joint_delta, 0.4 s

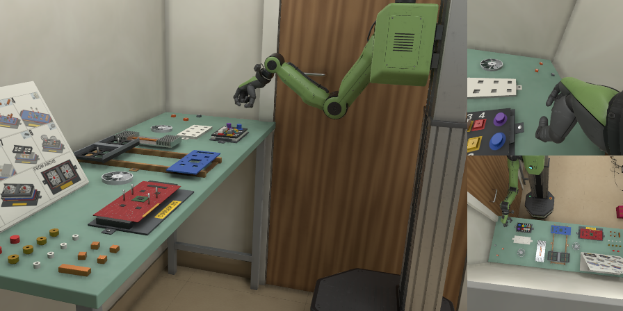R joints 26 9 101 -89 38, 609 -222 85, 13 22 -97, 83 -55 -1, 14, tips 17 26 106, 17 68 107, 7 43 74, -10 40 66. Torso joints 672. Base. Camera 124 1657 454, 25 -93 -28, -96 -27 3

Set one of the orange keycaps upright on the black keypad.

R503499491504499501t500500500i500500500m500500500r500500500 B543500501
